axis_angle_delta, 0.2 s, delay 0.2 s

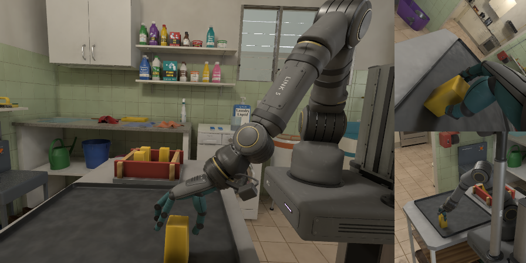R 431 221 77, 14 -1 -99, 99 -5 14, 60, tips 9 9 104, 20 83 106, 3 80 106. Base. Camera 403 606 325, 1 -99 -15, -100 -1 4

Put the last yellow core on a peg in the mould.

position: 0.0 0.0 0.0; gripper: 4.4; thumb: 0.1 0.9 0.1; index: 0.0 -0.8 0.2; middle: -0.1 -0.6 0.2
base: 0.0 0.0 0.0
